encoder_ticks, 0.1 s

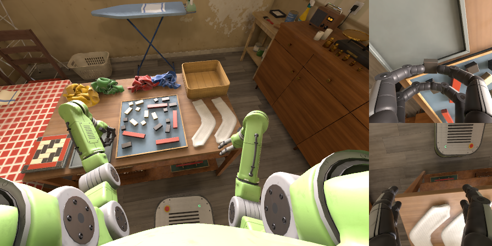R joints 18 -39 64 90 65 -153 -43, 359 -285 72, 0 0 -100, 0 100 0, 126, tips 18 -74 147, 18 74 147, -18 74 147, -18 -74 147. L joints 28 -1 50 58 124 151 -107, 467 377 56, -5 -14 -99, 95 -32 0, 20, tips 18 17 131, 18 -18 131, -18 -6 130, -18 6 130. Torso joints 689. Base. Camera 102 -5 743, 55 -4 -84, -8 -100 0
2248,1607,2777,3067,2784,303,1559,126,18,-74,147,18,74,147,-18,74,147,-18,-74,147,2370,2042,2618,2712,3456,3763,831,20,18,17,131,18,-18,131,-18,-6,130,-18,6,130,689,0,0,2048

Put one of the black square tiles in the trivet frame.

2247,1607,2777,3066,2784,303,1560,126,18,-74,147,18,74,147,-18,74,147,-18,-74,147,2419,2159,2532,2664,3494,3713,888,5,18,9,127,18,-6,126,-18,4,124,-18,-4,124,689,0,0,2048
